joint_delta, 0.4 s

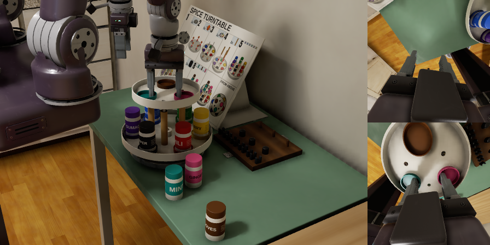R joints -16 14 33 113 0 21 -34, 353 -103 188, 0 0 -100, 77 -64 0, 59. L joints 1 23 21 110 0 26 -44, 410 197 200, 1 0 -100, -67 -74 0, 60. Torso joints 792. Base. Camera -275 -1000 704, 53 69 -48, 79 -61 0

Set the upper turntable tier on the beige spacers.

R508494513509527465466490 B500500500
